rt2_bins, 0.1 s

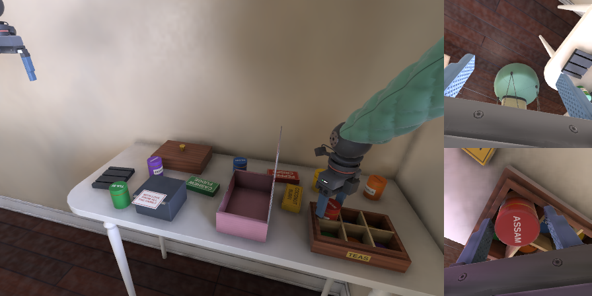R 443 -828 69, -1 0 -100, 48 -87 0, 68. L 750 156 351, 0 0 -100, 0 -100 0, 110. Base. Camera -23 -516 505, 88 -2 -47, -1 -100 1

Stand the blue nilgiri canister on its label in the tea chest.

0 128 128 136 128 128 128 98 128 128 128 128 128 128 0 128 128 128
